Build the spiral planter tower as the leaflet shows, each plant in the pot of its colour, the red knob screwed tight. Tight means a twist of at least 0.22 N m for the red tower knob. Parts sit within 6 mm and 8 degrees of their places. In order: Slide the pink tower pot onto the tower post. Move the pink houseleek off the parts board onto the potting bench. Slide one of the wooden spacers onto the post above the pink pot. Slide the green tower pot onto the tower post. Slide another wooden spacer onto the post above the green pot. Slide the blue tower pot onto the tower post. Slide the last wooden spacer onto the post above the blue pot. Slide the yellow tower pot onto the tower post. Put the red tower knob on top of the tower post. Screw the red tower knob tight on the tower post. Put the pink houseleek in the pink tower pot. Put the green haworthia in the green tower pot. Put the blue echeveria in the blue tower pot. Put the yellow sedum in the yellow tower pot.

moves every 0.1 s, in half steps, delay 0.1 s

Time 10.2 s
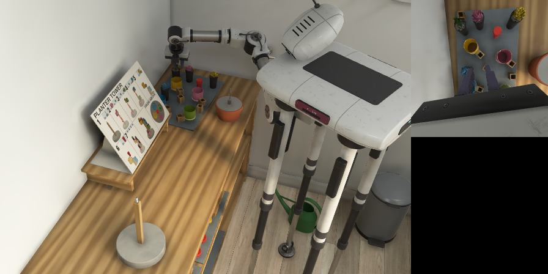C541 R483796722506593535598500482026e570747699

R529514513501540498500
R529516513501540498500
R528520511501540498500
R527522508502540501500
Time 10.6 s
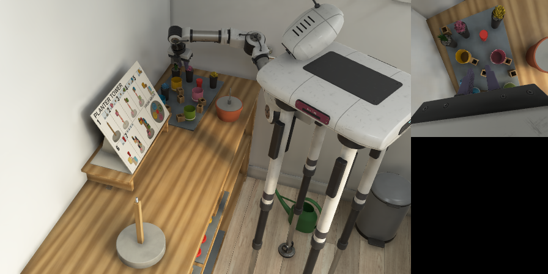C541 R489799725517593532589500454026e570748699

R524524503500540500500
R520528502501538498500e494506500
R513530500501538498500
R509528498500536500500
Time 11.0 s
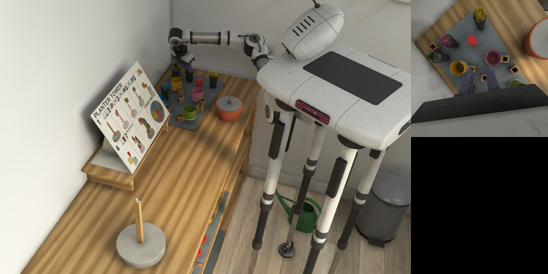C541 R494804727526593526572500431026e570749700

R505522497500528500500
R503516497500518500500
R501508496500508500500
R500502500
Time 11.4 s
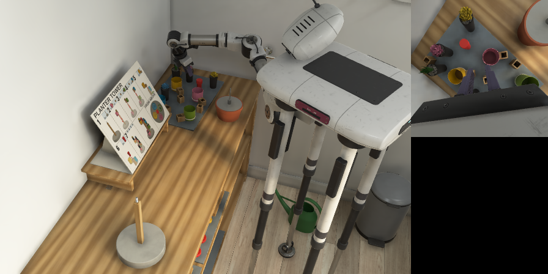C541 R496809726531593521556500417026e567752700

hold
hold
hold
R510518503
R520540504
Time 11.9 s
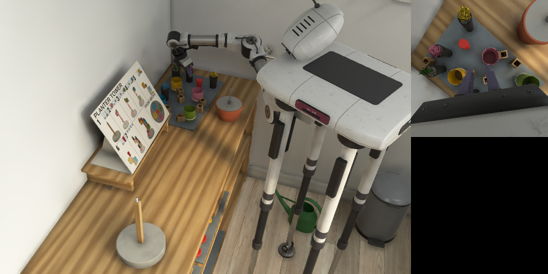C541 R496809726531593520556500417026e567752700

R529562507
R533572508
R533574510
R525570507
